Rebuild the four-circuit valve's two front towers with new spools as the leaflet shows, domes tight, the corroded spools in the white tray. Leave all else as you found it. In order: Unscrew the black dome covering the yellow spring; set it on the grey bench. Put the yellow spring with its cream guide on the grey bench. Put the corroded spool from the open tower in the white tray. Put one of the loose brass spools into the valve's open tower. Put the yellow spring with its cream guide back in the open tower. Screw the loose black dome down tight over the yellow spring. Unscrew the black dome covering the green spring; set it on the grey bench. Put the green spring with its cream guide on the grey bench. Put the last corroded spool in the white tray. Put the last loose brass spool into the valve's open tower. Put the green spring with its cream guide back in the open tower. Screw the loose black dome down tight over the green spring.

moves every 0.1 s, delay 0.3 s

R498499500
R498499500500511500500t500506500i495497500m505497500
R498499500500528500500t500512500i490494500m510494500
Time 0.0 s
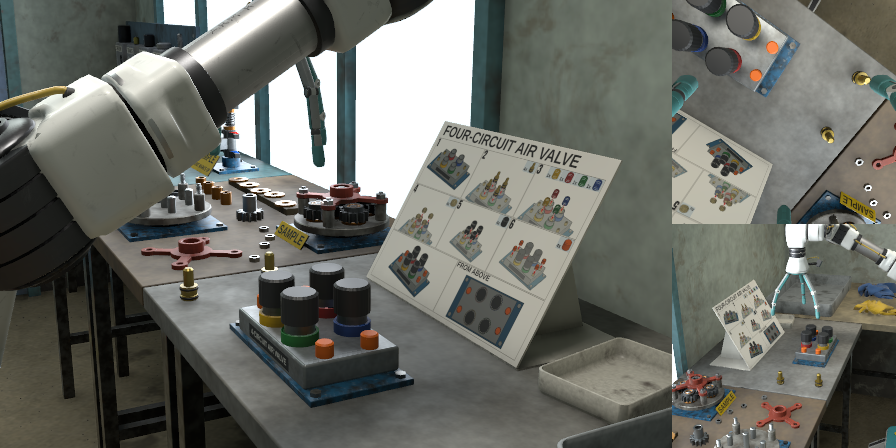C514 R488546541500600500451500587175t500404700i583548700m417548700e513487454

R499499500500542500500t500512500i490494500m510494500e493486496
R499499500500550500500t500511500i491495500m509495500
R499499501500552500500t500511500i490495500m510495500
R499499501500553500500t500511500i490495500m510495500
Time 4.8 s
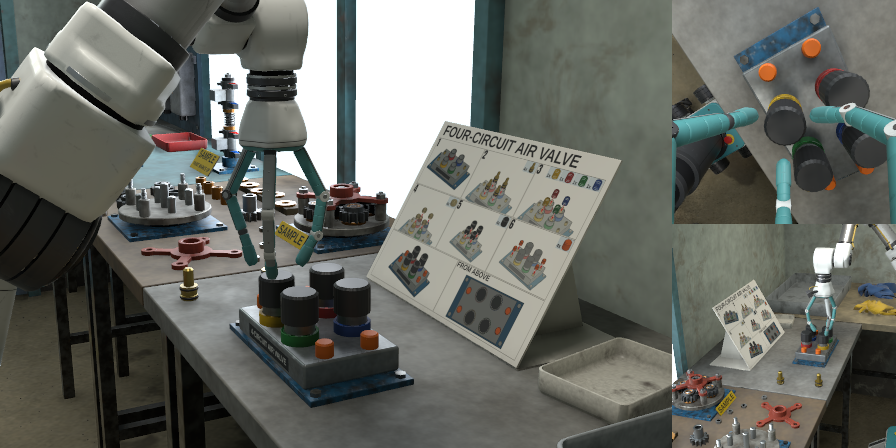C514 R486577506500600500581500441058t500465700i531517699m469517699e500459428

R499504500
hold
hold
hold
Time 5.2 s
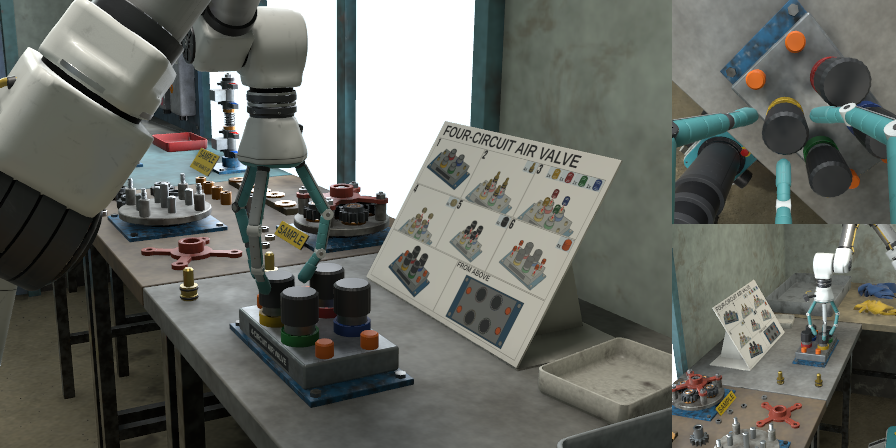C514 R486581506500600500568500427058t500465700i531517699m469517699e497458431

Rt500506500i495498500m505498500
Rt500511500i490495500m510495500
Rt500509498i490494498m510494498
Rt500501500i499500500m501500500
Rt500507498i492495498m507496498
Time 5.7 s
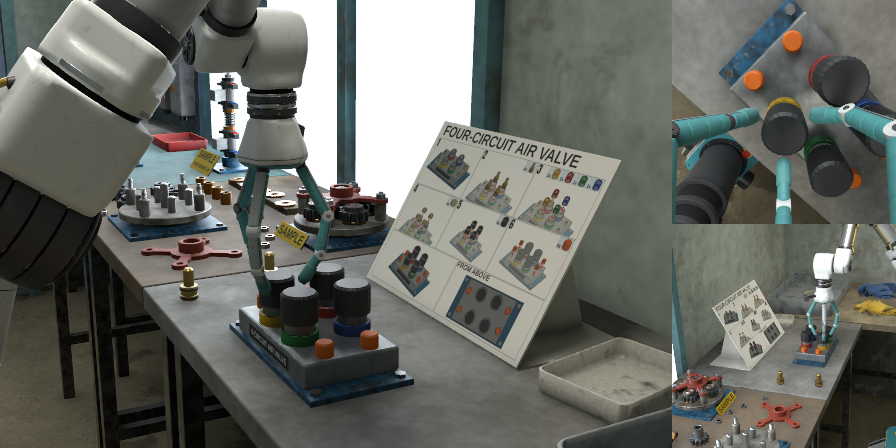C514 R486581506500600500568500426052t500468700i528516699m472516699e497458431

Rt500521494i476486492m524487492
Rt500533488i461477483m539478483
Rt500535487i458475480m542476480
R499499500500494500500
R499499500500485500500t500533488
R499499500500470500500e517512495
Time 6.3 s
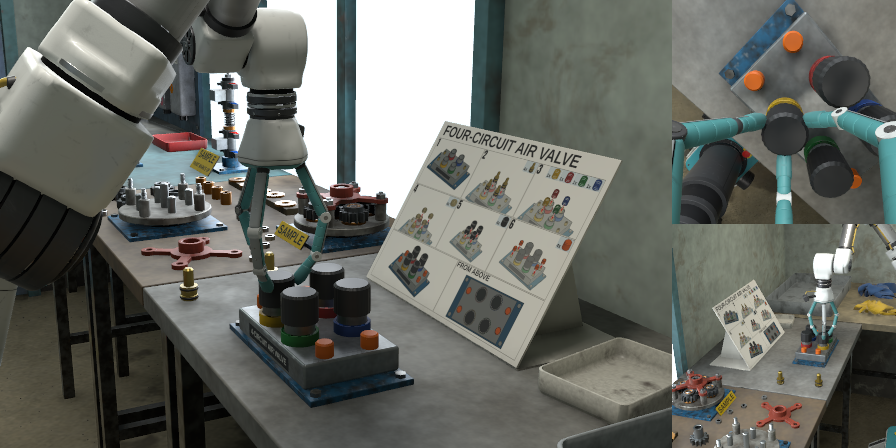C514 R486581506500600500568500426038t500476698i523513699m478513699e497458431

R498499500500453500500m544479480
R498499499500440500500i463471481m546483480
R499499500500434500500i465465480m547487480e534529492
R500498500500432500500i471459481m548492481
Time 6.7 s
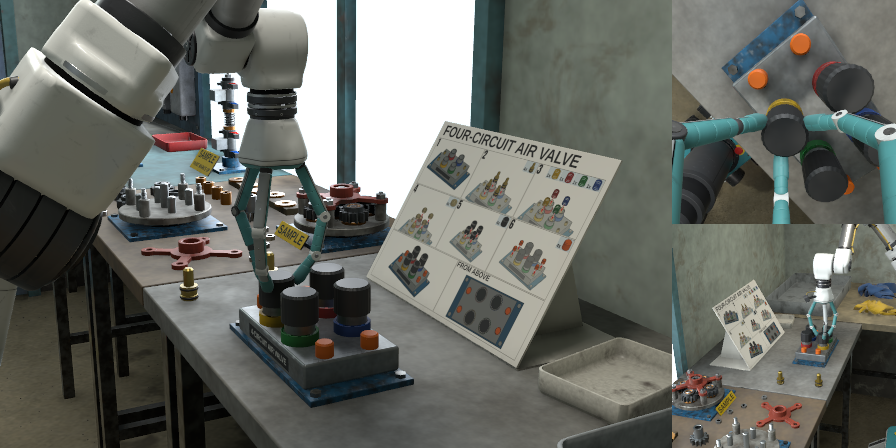C514 R486581507500600500582500442038t500476698i519517699m475508699e501461430

R500498502500431500500t500530490i477455482m544501485e529529495
R500497504500430500500t500526492i485452485m537512490
R500497506501430500500t499518495i495456491m524520495e524528497
R499496507501430500500t500511497i499473497m511511498e522528498
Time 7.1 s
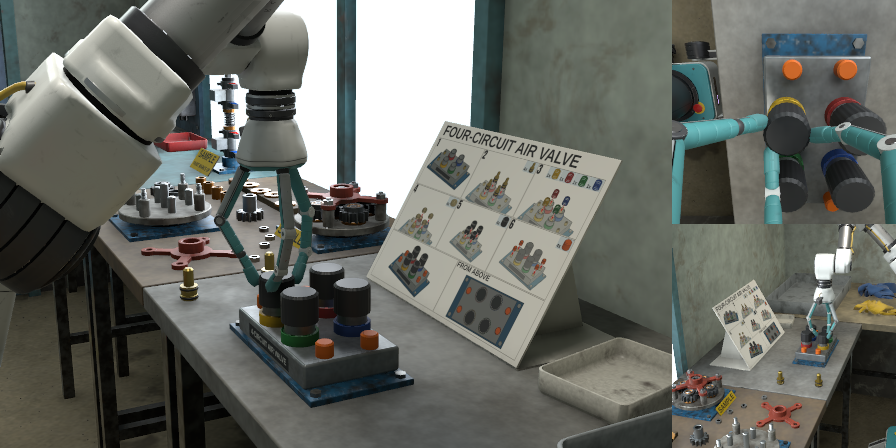C514 R485582505500600499599500513035t500478697i510527697m481495696e512470427

R499495507501430500500t500506499i510475501m504517501e519526498
R497495508501430500500t500503500i519480504m496522505e519528499
R496496508501430500500t500501500i525483506m492525507e518528499
R494497506501430500500t500501500i527486507m493524507e516527500
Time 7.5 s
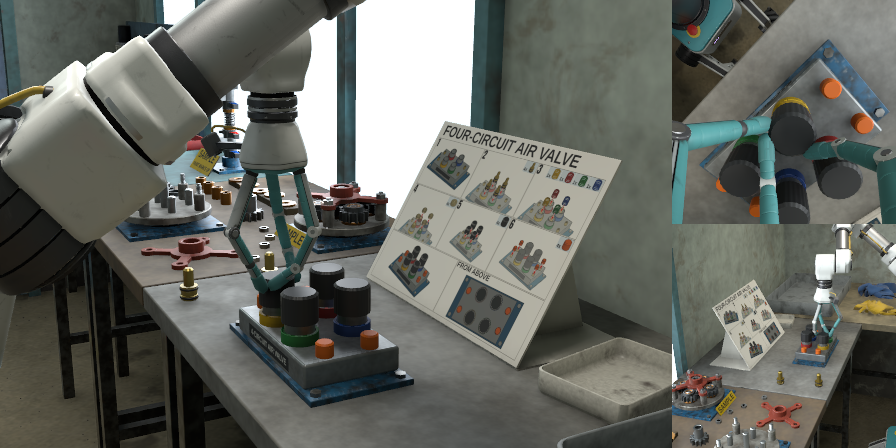C514 R486582504500600499560501580030t500481697i492527692m492485691e519479426

R492499504500429500500t500501500i529489508m497520505e515527501
R492501501499429500500t500502500i530495509m499506501e514526500
R494502499499430500500m498501500e513526500
R496503497499430501500t500505499i524492506m499502500e512524498
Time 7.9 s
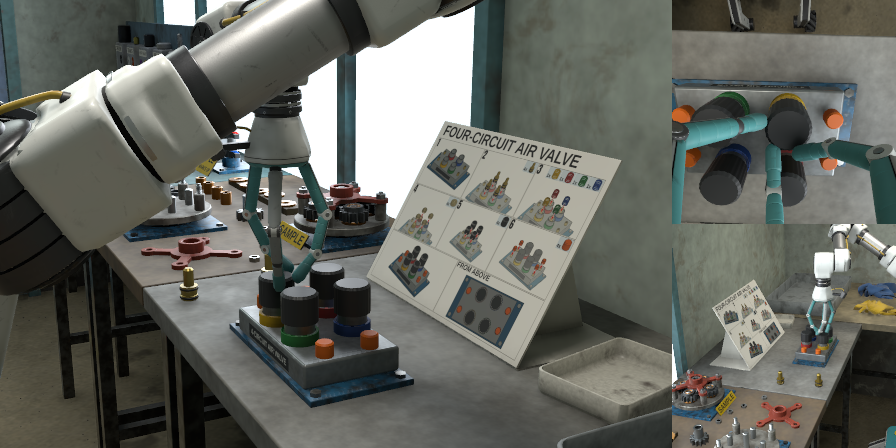C514 R487580507501600501484499599032t500474699i493519691m480507698e525487427

R498502498499430501500t500508498i499490498m506500499
R499500500499430500500t500509498i485494495m514497497
R498499500500431500500i483495495m516493496e509522500
R498499500500431500500t500509498i484491495m518495495
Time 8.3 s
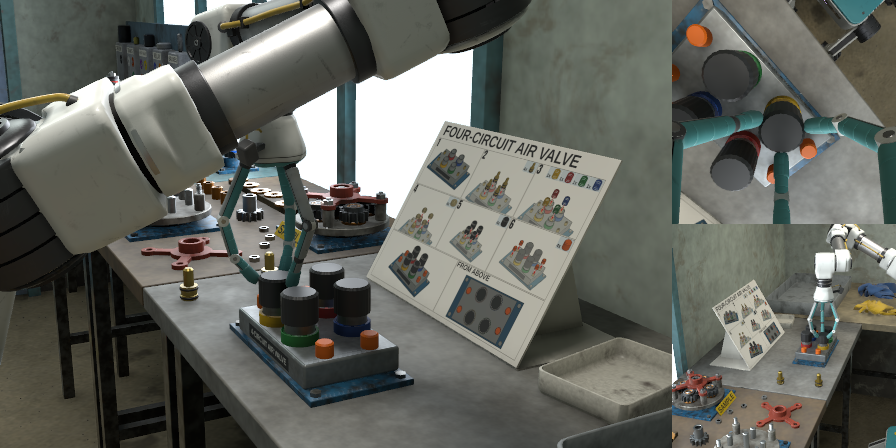C514 R486581506500600500417500556042t500472700i522515700m476512699e528495427

R498499500500431500500t501510497i485488494m518496495
R498499500500430500500t501512497i486485494m520500495e507521501
R499498499500430500500i487482493m522504495
R500498498500430499500t500514497i490481495m521502495
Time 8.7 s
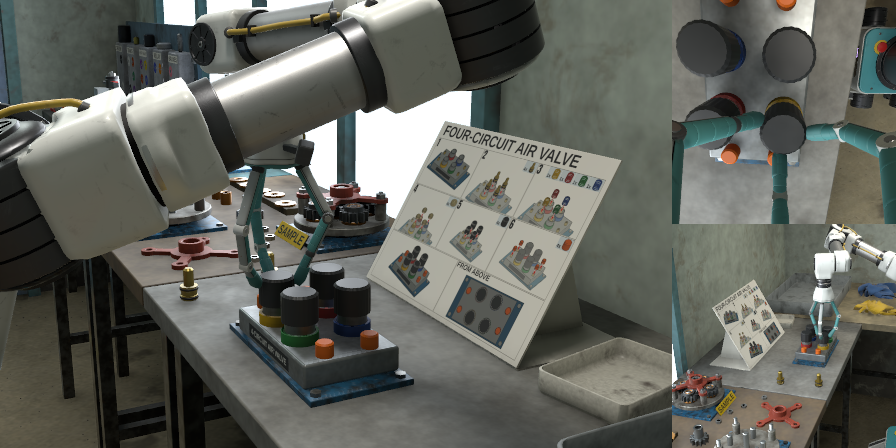C514 R486581507500600500402500480039t500473700i510524697m477506698e531502427

R500499498500431499500t500515496i494480496m522500494e505519501
R502499498499431499500t500519495i498480497m523497493
R502498499499431499500t500518496i504482500m519495495e504515501
R504498499500442499500t500512498i512485502m513500497
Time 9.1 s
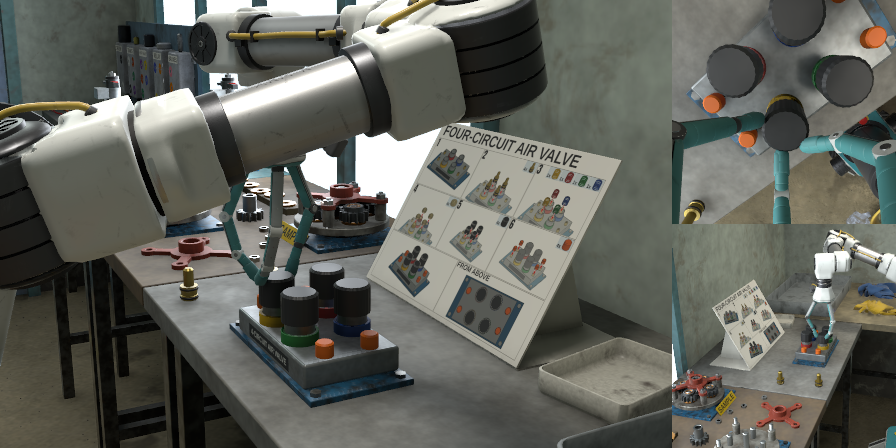C514 R485581507500600500447500415034t500474699i498523694m481509698e533509428

R505499499500463499500t500507499i519488506m510505499
Rt500504500i525490508m506507500
Rt500503500i526498509m504504500
Rt500501500i520505508m504503500
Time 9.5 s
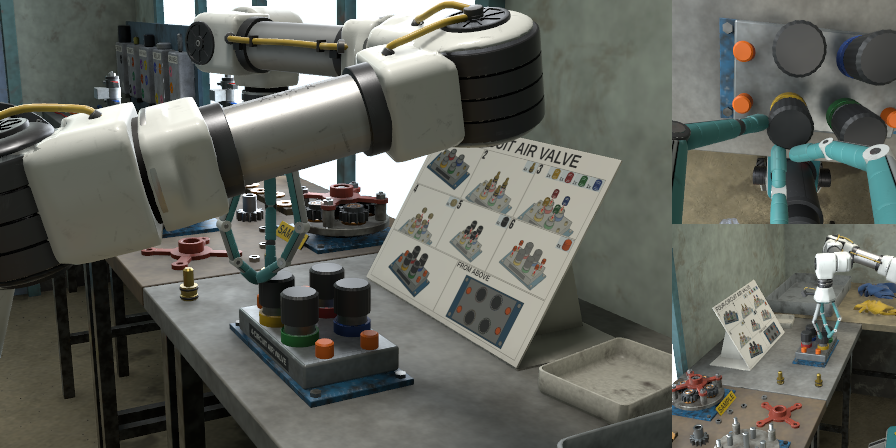C514 R484580507500600500517500401028t500477699i489517690m483505697e534513429

Ri519506508m503503500
R502502499t500501500i514505506m502502500
R502496499t500501500i503501502m501500500
R501491500499502500500t500500499i499500500m501500500
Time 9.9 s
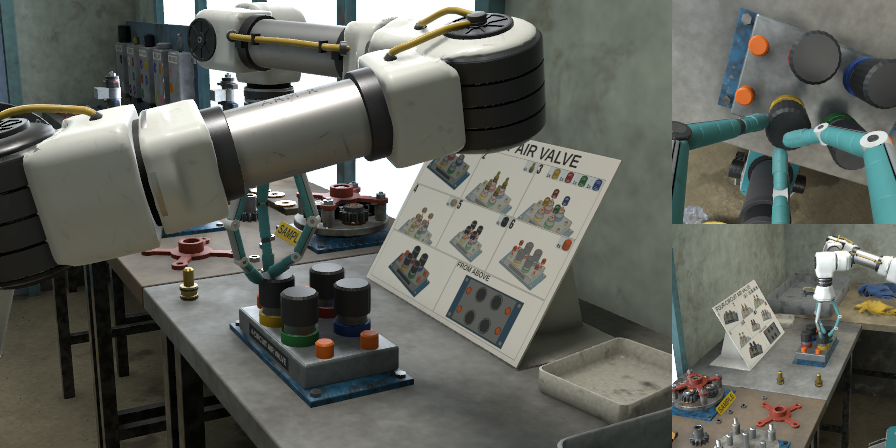C514 R485579507500600501526501403022t500477700i500506692m479507699e534513429

R501490500499510500500t500499500i498501499m500500499
R499492500500522500500t500498500i498500498m500501499
R497496500500539499500t500496501i508504502m497503500e497486497
R498498501500553499500t500491500i520508505m492507501e497483495
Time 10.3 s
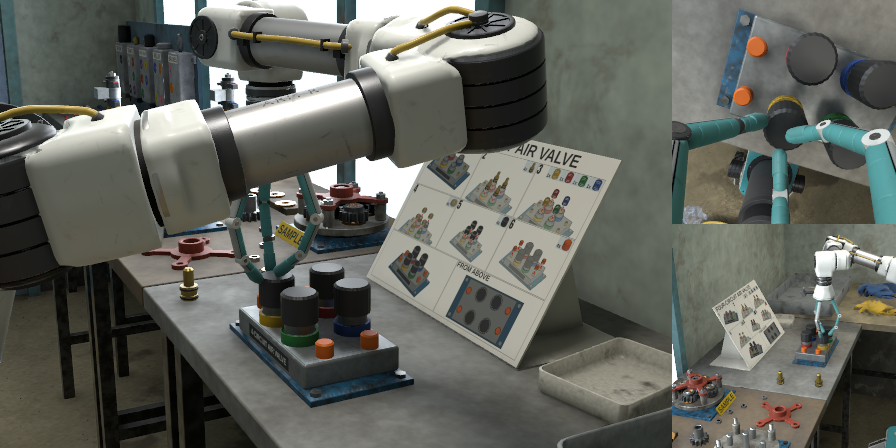C514 R486578506500600500525500403024t500476699i502507693m478508699e534512429

R498499501500562500500t500493500i522508506m494507501
R498499501500566500500i517505504e496483495
R499499500500567500500i509502502
R498498500500567500500i505501501e494479494
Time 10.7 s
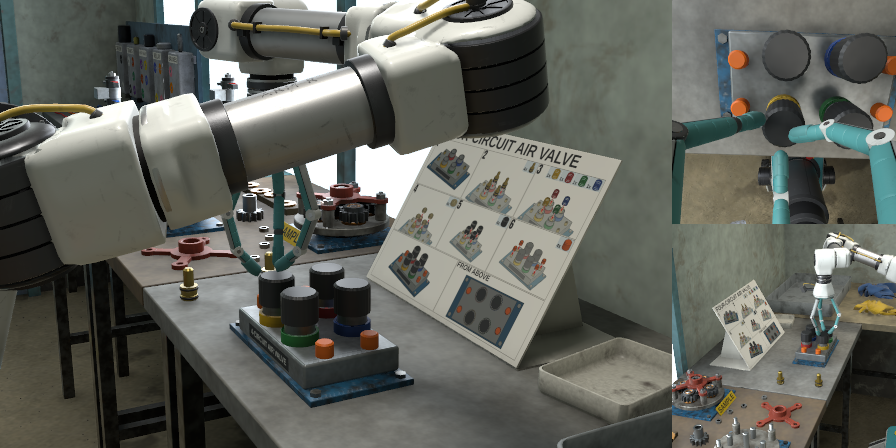C514 R486577506500600500479500402040t500469700i514512696m473513699e532507428

R498499500500567500500
R499499500500568500500
R499499501500568500500
R499499501500568500500i501500501e492480496
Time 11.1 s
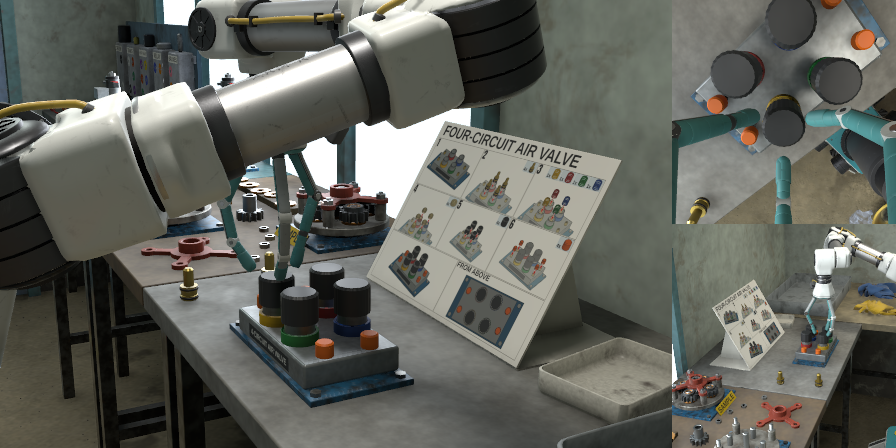C514 R486577506500600500417500445052t500467700i527516699m472516699e530500427

R499499501500568500500m500501500
R498499500500568500500e489476496
R498499500500567500500
R499499500500567500500e488477497
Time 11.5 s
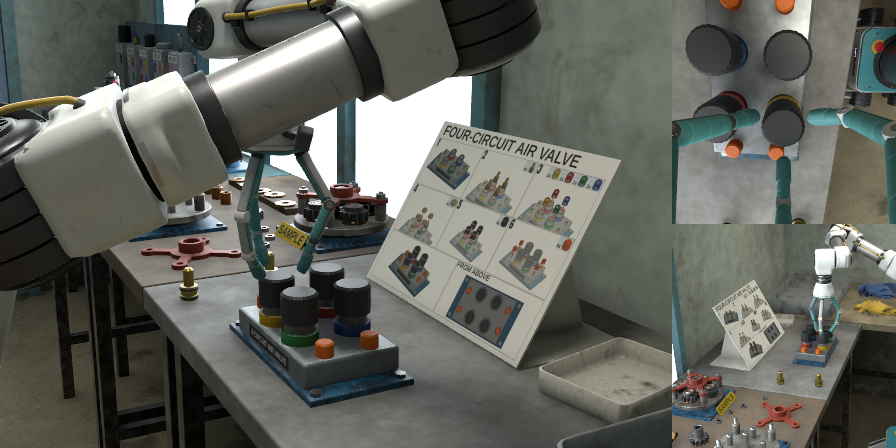C514 R486577506500600500402500520053t500467700i529516699m472516699e528494426

R499499500500567500500
R499499501500568500500e485475498
R499499500500568500500
R499499501500568500500
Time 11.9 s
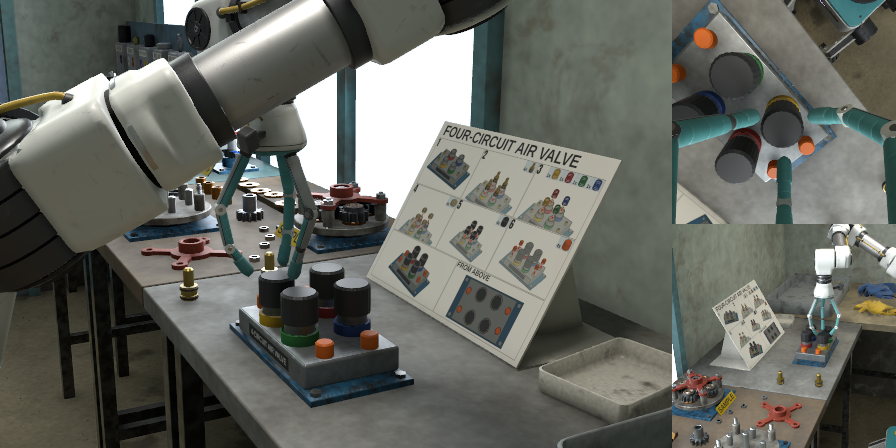C514 R486577506500600500445500583053t500467700i529516700m472517699e523485425

R499499500500568500500e483476498
R499499500500567499500
R499499500500567499500e478473501
R498499501500567500500
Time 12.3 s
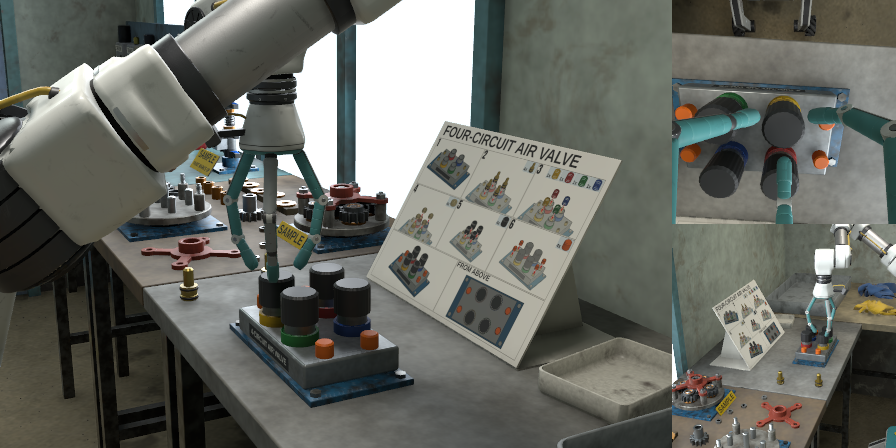C514 R486577506500600500520500598053t500467700i529516700m472517699e518477425

R499499501501568500500e474473502
R499499500501568500500
R499499500500568499500e480482502
R498499500500564500500
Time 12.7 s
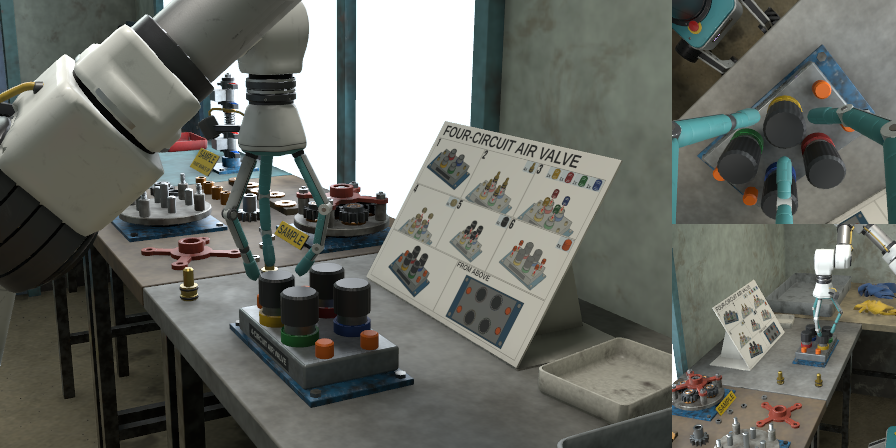C514 R486577506500600500583500555053t500467700i529516700m472517699e510468426

R499499501500545500500
R499499501500525500500
hold
hold
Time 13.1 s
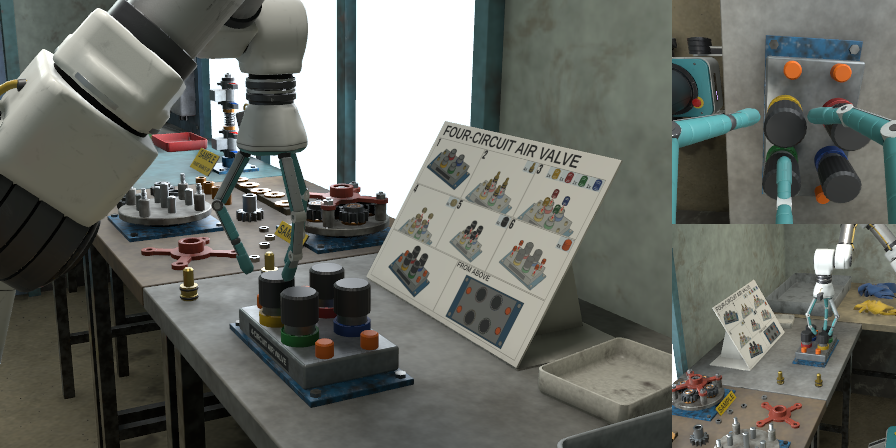C514 R486577506500600500598500482053t500467700i529516700m472517699e503462427

R499499500
hold
hold
R498504500
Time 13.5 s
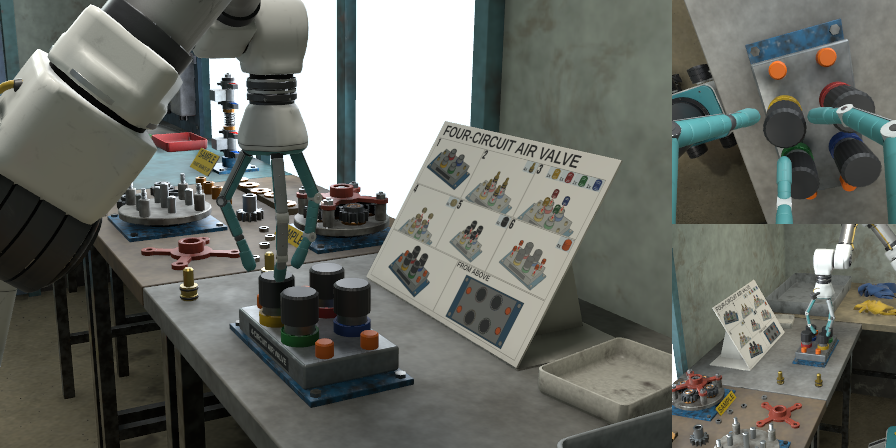C514 R486577506500600500595500468053t500467700i529516700m472517699e502461427

R498510500
R498514500
R499513500
R499509500
hold
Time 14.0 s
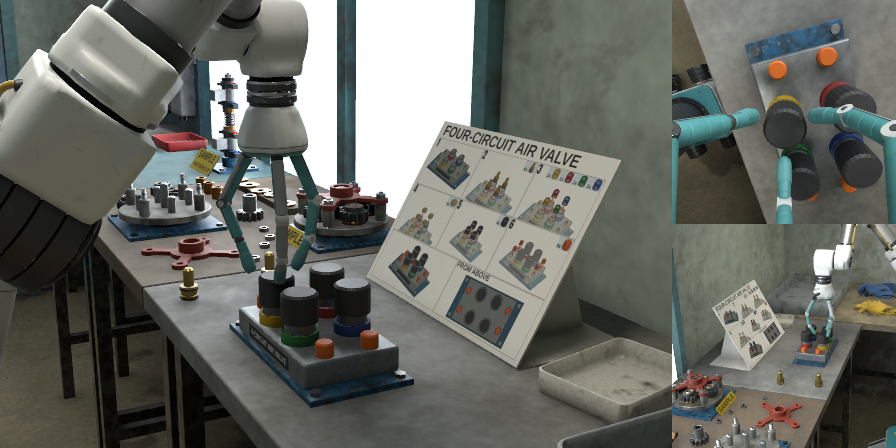C514 R486579506500600500595500469053t500467700i529516700m472517699e502462428

hold
R499499501
hold
hold
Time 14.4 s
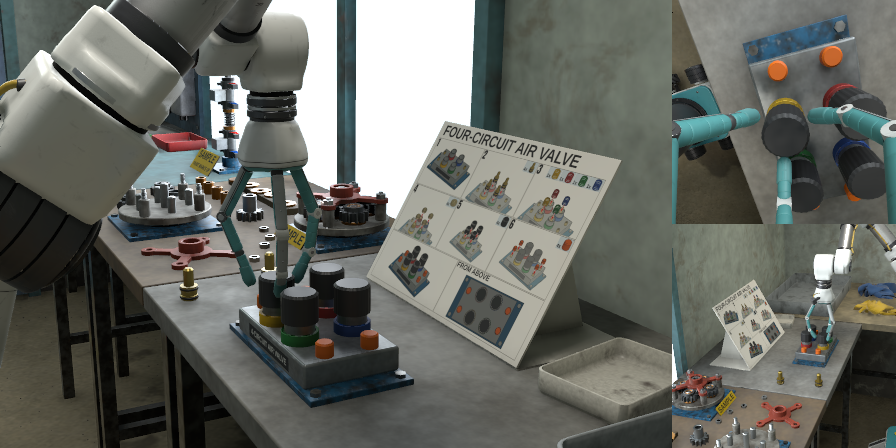C514 R486582506500600500595500469053t500467700i529516700m472517699e503462430

hold
Rt500504500i497499500m502498500
Rt500506500i495498500m504497500
Rt500506500i495497500
Rt500505500i495497500m504498500
Rt500504499i495497499m504498499
Rt500518494i477487492m522487493
R499499500500498500500t500531488i461478482m538478483
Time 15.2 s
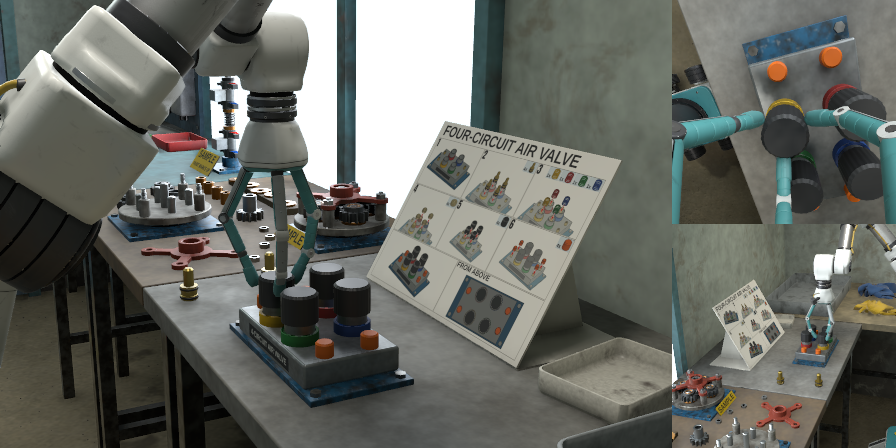C514 R486582506500600500595500469042t500473700i524514700m475514700e503462430

R499499500500492500500t500533487i459476480m541477481
R499498500500485500500t500530489i461477482m540478482
R499498499500479500500i462476482m540480482
R499498499500477500500i463474482m542481482
R499498499500476500500i466472482m543485482
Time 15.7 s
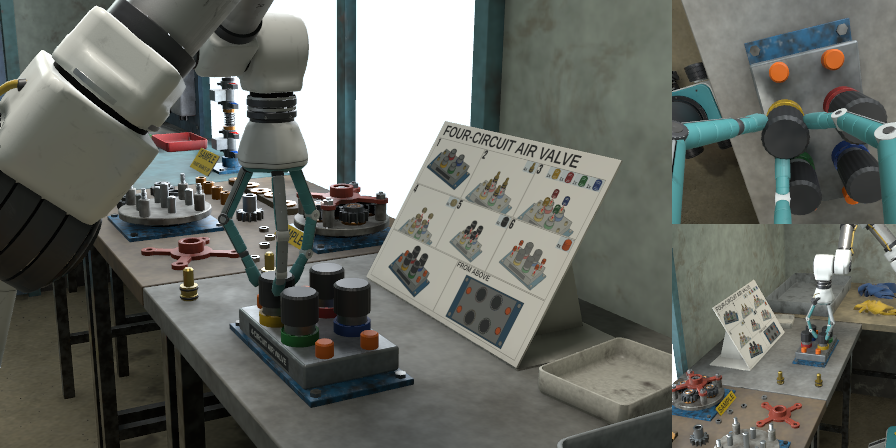C514 R486582507500600500597500476038t500477698i521515699m475511699e504463429

R500498500500476499500t500529490i467470483m544487483
R499498500500483500500t500528490i469468483m543488483
R500498500500490500500i471465483m544491483
Rt500527490i473465484m543494484
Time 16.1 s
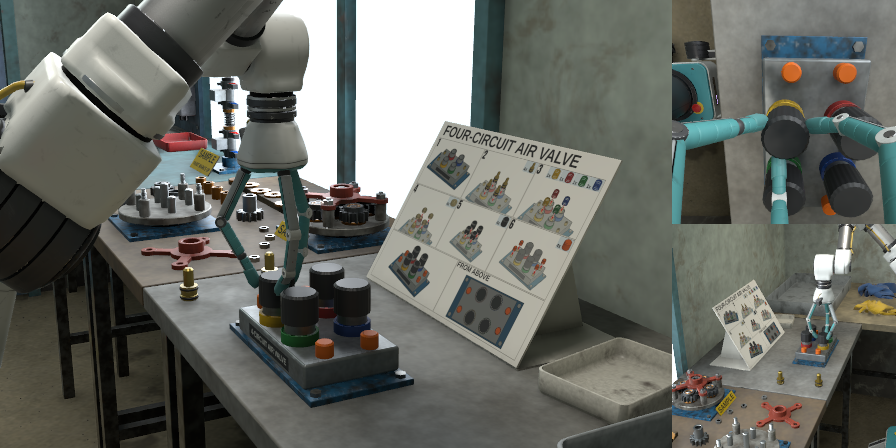C514 R485582506500600500600500501038t500477698i518519699m475507699e508467428

Rt500526491i474464484m542495485
Ri474465484m542495485
Rt500529490i469464482m544493483
R499498502500496499500t500532488i464465479m544489481e500500501
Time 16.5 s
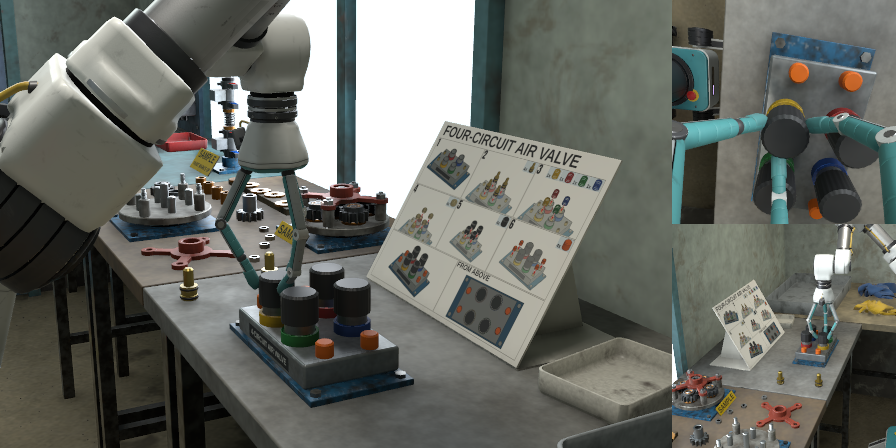C514 R486582506500600500600500509038t500476698i520517699m476509699e510468428

R498498503500490499500t500533487i458466477m542485481e502502501
R498498504501486500500i456471478m537481482
R498498505501483500500t500534487i453472477m536479482
R498498505500482500500t500535487i451471476m537477481
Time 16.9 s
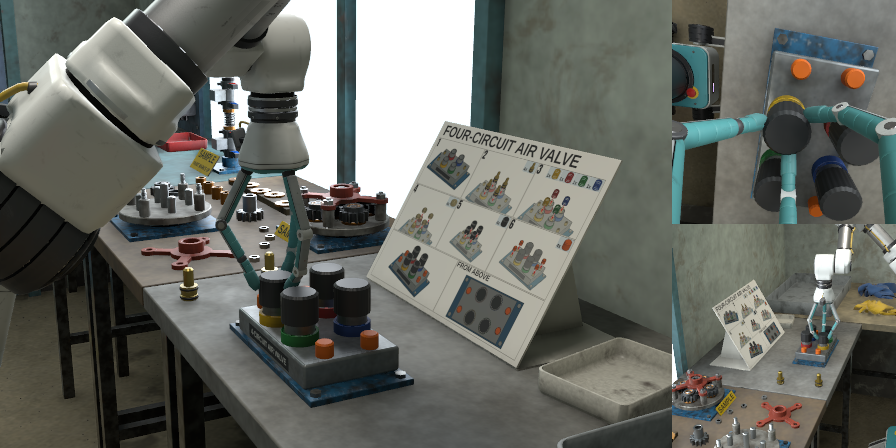C514 R486582505500600499599500513038t500476698i528510699m485516698e509468428

R498498505500482500500t500536486i449469473m540476479
R498498505500485500500i451469474
R498498504501490500500i452469475
hold
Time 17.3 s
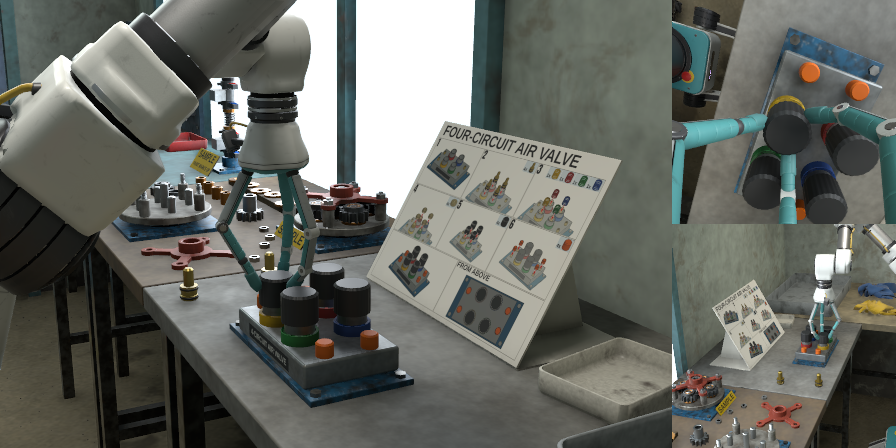C514 R486582505500600499595500532037t500476698i526513699m483514698e512470428

hold
Ri452469475m540477479
R497498504500500500500
Rt501532488i455471478m536479482
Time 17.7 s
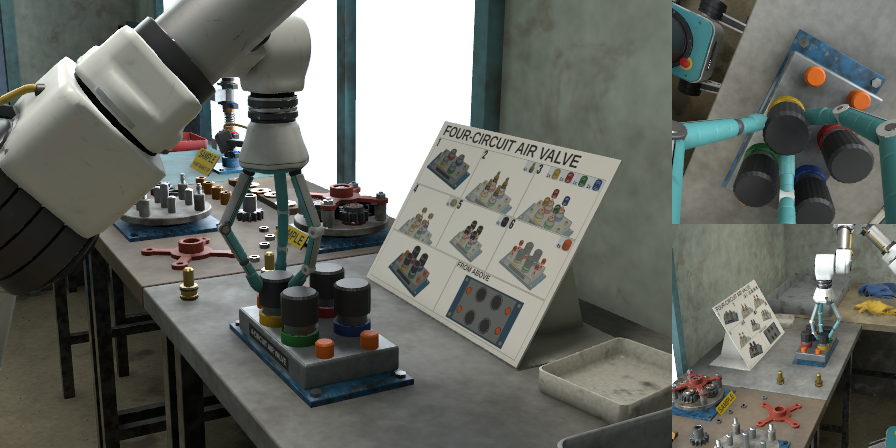C514 R486582505500600500592500540037t500476698i526513699m482514698e513472427

R497498504500498500500t501527491i461475483m530482487
R497498504500495500500t501523493i466477486m526484489
R497498504500491500500t501521494i469479487m523486491e503503499
R497499504500485500500t501519495i472480489m521488492e505505499
R497499503500474500500t501518495i474481490m520490493e509509497
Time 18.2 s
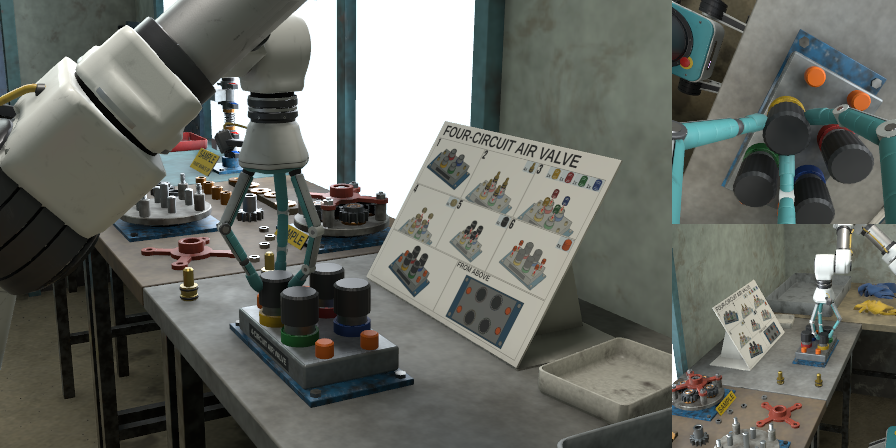C514 R486582505500600500591500541038t500476698i526513699m481514698e513472428

R497498503501462500500t501517496i476481491m520491494
R498498502500448500500t501516496i478481491m519492494
R498499502500438500500t501516496i479481491m519493494e521527496
R497499502500431500500t501516496i480481492m518494494e520527496
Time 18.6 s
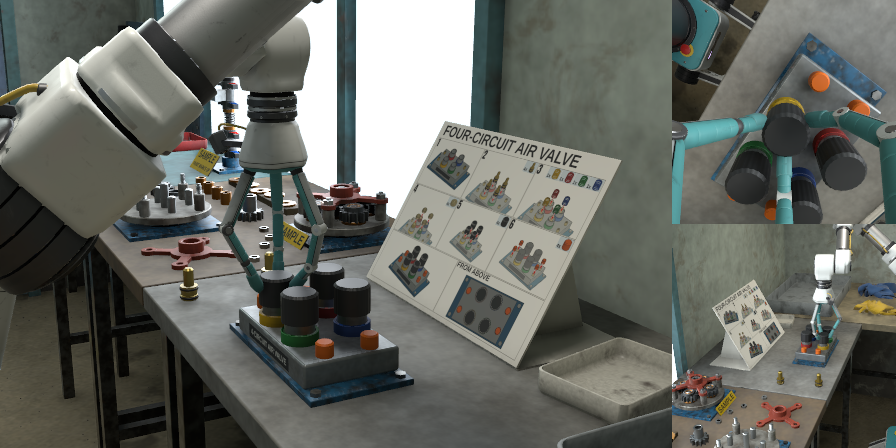C514 R486582506500600499581500559038t500476698i523515699m479512699e515474427

R497498502500428501500t501515496
R497498501500427501500t501515496m517495495e518528497
R497499501500431501500t501515496
R496498501500450500500t501515496i481481492
